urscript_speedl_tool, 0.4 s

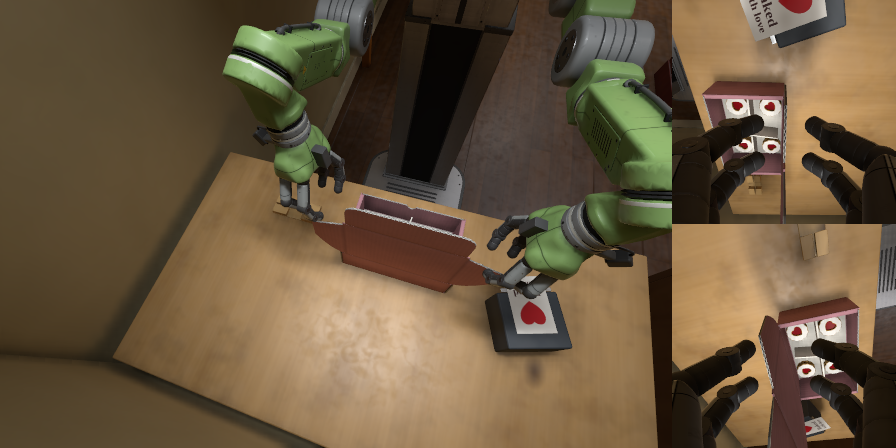R -61 511 301, 17 98 -14, 52 3 85, 47, tips 19 -31 146, 18 31 146, -18 32 147, -18 -32 147. L 237 518 172, -23 97 7, -32 -1 -95, 34, tips 18 25 146, 18 -25 147, -18 -25 147, -18 25 147. Base. Camera 1561, -6 90 43, 100 6 0

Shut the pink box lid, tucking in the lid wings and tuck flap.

speedl(in_tool([-0.013, -0.048, 0.022, -0.15, -0.07, -0.40]), a=5) # right
rq_move(159) # right
set_thumb([0.000, 0.000, 0.000]) # right
set_index([0.000, 0.000, 0.000]) # right
set_middle([0.000, 0.000, 0.000]) # right
set_ring([0.000, 0.000, 0.000]) # right
speedl(in_tool([0.000, 0.000, 0.000, 0.00, 0.00, 0.00]), a=5) # left
rq_move(185) # left
set_thumb([0.000, 0.000, 0.000]) # left
set_index([0.000, 0.000, 0.000]) # left
set_middle([0.000, 0.000, 0.000]) # left
set_ring([0.000, 0.000, 0.000]) # left
set_base([0.000, 0.000, 0.000])
